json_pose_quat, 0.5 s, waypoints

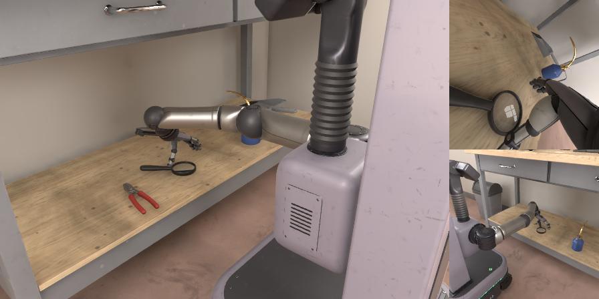R 626 -166 42, -12 -3 -99, 17 -99 1, 81, tips 13 -29 91, 18 107 93, 4 108 94, -11 107 91. Camera -202 554 592, 60 -67 -43, -75 -66 -2
{"arm": {"position": [0.626, -0.166, 0.042], "rotation": [0.012, 0.994, 0.084, -0.061], "gripper": 0.081, "thumb": [0.013, -0.029, 0.091], "index": [0.018, 0.107, 0.093], "middle": [0.004, 0.108, 0.094], "ring": [-0.011, 0.107, 0.091]}}

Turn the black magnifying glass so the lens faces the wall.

{"arm": {"position": [0.631, -0.161, 0.017], "thumb": [0.013, -0.023, 0.096], "index": [0.018, 0.101, 0.097], "middle": [0.004, 0.100, 0.099], "ring": [-0.011, 0.099, 0.097]}}
